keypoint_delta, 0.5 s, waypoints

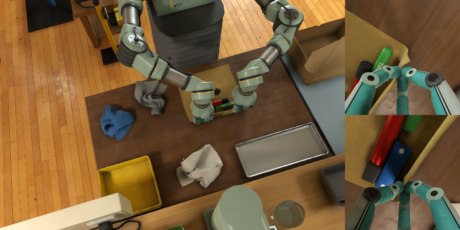R 40 1120 494, 0 100 0, 26 0 -97, 0, tips 0 -6 147, 6 7 147, -5 7 146. L 206 1112 537, 0 100 0, 97 0 -25, 0, tips 0 6 147, 7 -7 147, -7 -4 142. Base. Camera 1953, -7 91 42, 100 7 0

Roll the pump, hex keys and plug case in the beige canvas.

R493495518493499526508500473t500524484i473480476m525481478 L492501525521500495481500505t500477485i471519476m518510487 B500500500
